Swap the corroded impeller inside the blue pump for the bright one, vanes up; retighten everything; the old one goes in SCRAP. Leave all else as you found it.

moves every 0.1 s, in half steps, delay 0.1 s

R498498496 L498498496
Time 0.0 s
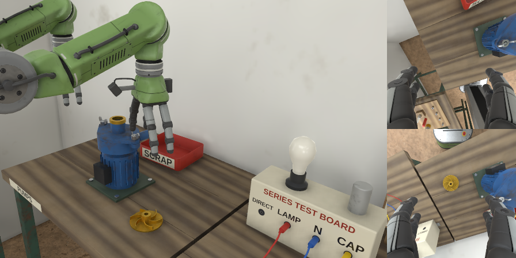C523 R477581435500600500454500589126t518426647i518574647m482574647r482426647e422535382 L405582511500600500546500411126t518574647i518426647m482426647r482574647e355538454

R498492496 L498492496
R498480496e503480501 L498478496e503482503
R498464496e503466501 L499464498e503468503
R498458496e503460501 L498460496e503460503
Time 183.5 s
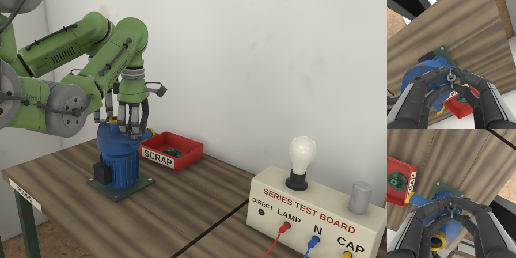C523 R462592466500600500478500402000t518491645i518506644m482509645r482494644e437552397 L436592490500600500473500596005t518510646i518489646m482491646r482511646e373551451

R499498498500618500500t500508496i500490495m500487494r500511495e500498500 L497500499500618500500m500499500e497500499
R499498498500618500500t500507497i500492496m500489495r500509496e501498502 L497502497500618500500t500499500m500501500r500499500e500504500
R499498498500618500500t500506497i500493497m500490496r500508496e501500502 L497500499500618500500i500503499r500498499e500502500
R499498498500618500500i500494498m500491497r500507497e501500502 L499500498499618498500m500501500r500497499e500500500
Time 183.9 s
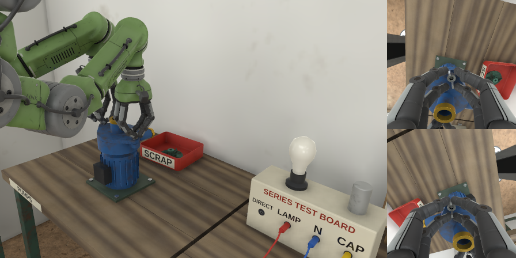C523 R462592466500600500408500460000t518491645i518506644m482509645r482494644e437552397 L435592490500600500561500579009t518511647i518486648m482488647r482514648e373551451

R499498498500618500500t500505498m500492497e500496500 L499500498499616498500i500504499
R499498498500616500500t500504498i500496498m500494497r500505498e501496502 L499498498500616500500t500502500i500502499m500498500r500499499e503508501
R499500498500616500500t500501499i500498499m500498499r500502499e501498502 L499498498502618499500e503500503
R499496498500608500500t500499500i500500499m500500499r500499500 L499496498502608499500i500501499r500499499
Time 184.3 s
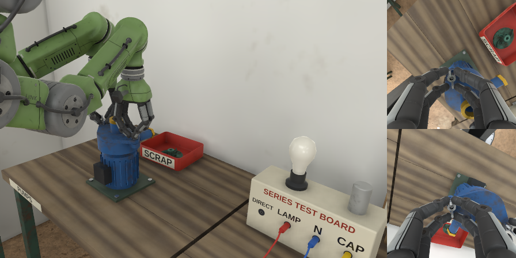C523 R462592466500600500408500540000t518491646i518507644m482510646r482493644e437552397 L435592490500600500600500509009t518512647i518487647m482488647r482513647e373552452

R499482498500554500500i500501500m500501500e502488504 L499482498500554500500i500502498r500498498e506508504
R499468498500488500500m500499500 L499468498500488500500
R499474498500430500500 L499472498500430500500
R497490497500398500500i500501501m500499500r500498501 L497488497500398500500r500500501
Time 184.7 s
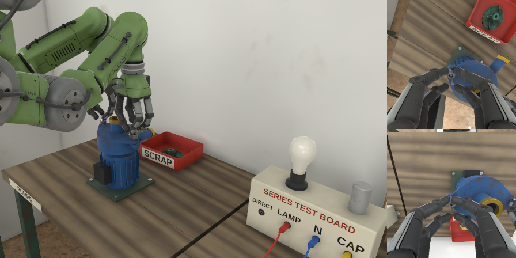C523 R463588467500600500420500560002t518489646i518508644m482511646r482493644e437549397 L436588490500600500599500486009t518513647i518488646m482487647r482512646e374552452

R497498497500382500500t500499500i500503501m500501500r500496501 L497498499500382500500i500499501r500501501
R497498499500380500500t500498501i500504502m500502501r500496502e500490500 L499500498500380500500e497488499
R500500500500380500500r500496502e501500502 L499500498500380500500e501498502
R500500500500380500500i500503501 L499500498500380500500
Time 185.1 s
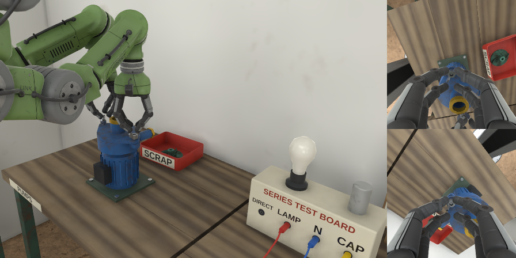C523 R462588466500600500401500483006t518488646i518511646m482512646r482489646e437545396 L435588490500600500578500562009t518513647i518487647m482487647r482513647e373547451

R499498498500380500500t500499500m500501500e500500500 L500498500500380500500
R498498496500380500500r500499500e501506502 L499498498500380500500e497488499
R498498496502380499500e501506502 L499498498500380500500e501498502
R497498499502378499500e500500500 L499500498500380500500e501502502
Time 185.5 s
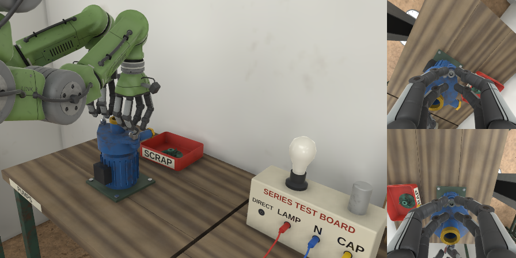C523 R462588466500600500439500421009t518487646i518513646m482512647r482487647e437546397 L436588490500600500515500599009t518513647i518487647m482487647r482513647e372545451

R497498499500380500500e501498502 L499500498500380500500e501500502
R499500498499380498500e501502502 L497498499500378500500e501500502
R499500498500380500500 L497498499500378500500e501502502
R499502498500384500500e500498500 L499502498500384500500e501502502
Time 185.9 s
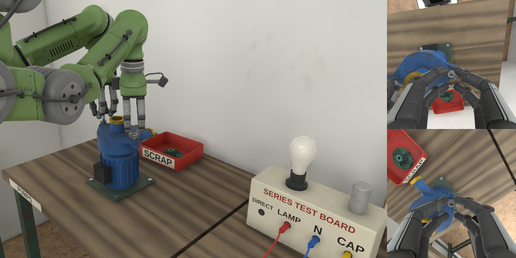C523 R462588466500600500529500404010t518487646i518513646m482513647r482487647e437546397 L435588490500600500428500569009t518513647i518487647m482487647r482513647e372545451

R499514498500408500500 L499516498500408500500e500508500
R499530498500444500500t500502500i500498500m500498500r500502500e500508500 L498530496500444500500t500498500i500502500m500502500r500498500e497520499
R497524499500512500500t500505498i500493497m500492497r500508497 L499522498500514500500t500496498i500505498m500506497r500495498
R499510498502576499500t500501500i500499500m500498500r500502500 L499508498500578500500t500493497i500510496m500511495r500490496
